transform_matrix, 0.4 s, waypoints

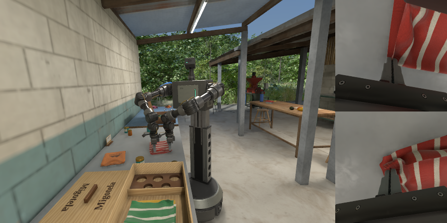R 499 -127 31, -1 -2 -100, -75 -66 2, 2. L 415 -28 30, -1 -1 -100, -76 -65 1, 2. Base. Camera 1416 734 602, -78 -60 -19, -60 80 -5
right matrix: 0.662 -0.749 -0.011 0.499 -0.749 -0.662 -0.015 -0.127 0.004 0.019 -1.000 0.031; gripper: 0.002
left matrix: 0.655 -0.756 -0.008 0.415 -0.756 -0.654 -0.012 -0.028 0.004 0.014 -1.000 0.030; gripper: 0.002
base: 0.000 0.000 0.000

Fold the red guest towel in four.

right matrix: 0.662 -0.749 -0.011 0.500 -0.749 -0.662 -0.017 -0.126 0.005 0.020 -1.000 0.021; gripper: 0.004
left matrix: 0.655 -0.756 -0.006 0.416 -0.756 -0.655 -0.012 -0.026 0.005 0.013 -1.000 0.019; gripper: 0.005
